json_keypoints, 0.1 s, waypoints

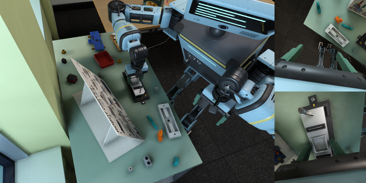R 409 -195 50, 1 0 -100, -94 35 -1, 60. L 380 206 227, 0 0 -100, 0 -100 0, 110. Base. Camera 888 267 874, -43 -39 -81, -75 65 9
{"right": {"points": [408.3, -195.2, 170.0, 446.1, -209.5, 50.2, 371.6, -181.3, 49.8]}, "left": {"points": [379.9, 206.3, 347.1, 380.0, 141.2, 227.2, 379.8, 271.2, 227.1]}, "base": [0.0, 0.0, 0.000]}

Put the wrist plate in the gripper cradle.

{"right": {"points": [403.6, -194.7, 165.7, 436.6, -207.3, 45.7, 371.4, -181.7, 45.6]}, "left": {"points": [380.0, 206.2, 347.0, 380.1, 141.2, 227.1, 379.9, 271.2, 227.0]}, "base": [0.3, 0.5, 0.000]}
